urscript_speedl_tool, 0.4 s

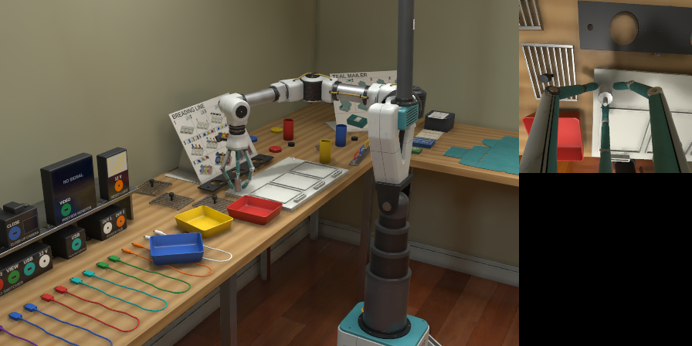R -78 899 2245, 0 100 0, 85 0 52, 35, tips 0 -24 199, 21 12 199, -20 12 199. Base. Camera 1794, 0 35 93, 100 0 0

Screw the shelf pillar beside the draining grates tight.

speedl(in_tool([-0.001, 0.000, 0.000, 0.00, 0.00, -2.13]), a=5)
rq_move(205)
set_thumb([0.000, 0.000, 0.000])
set_index([0.000, 0.000, 0.000])
set_middle([0.000, 0.000, 0.000])
set_base([0.000, 0.000, 0.000])
